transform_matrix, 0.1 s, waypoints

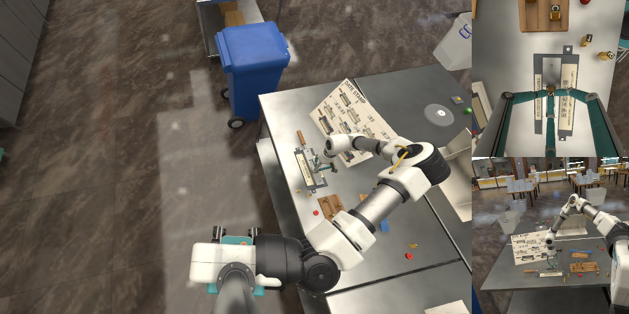R 485 -439 912, -1 -6 -100, 24 97 -6, 8, tips 0 -12 199, 12 9 199, -3 3 199. Base. Camera 37 -9 1996, 42 2 -91, 4 -100 -1
matrix: -0.970 0.243 -0.007 0.485 0.243 0.968 -0.056 -0.439 -0.007 -0.056 -0.998 0.912; gripper: 0.008; thumb: 0.000 -0.012 0.199; index: 0.012 0.009 0.199; middle: -0.003 0.003 0.199
base: 0.000 0.000 0.000

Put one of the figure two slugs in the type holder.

matrix: -0.970 0.244 -0.010 0.485 0.244 0.970 -0.021 -0.441 0.005 -0.022 -1.000 0.904; gripper: 0.000; thumb: 0.000 -0.005 0.197; index: 0.002 0.000 0.195; middle: 0.004 -0.001 0.196
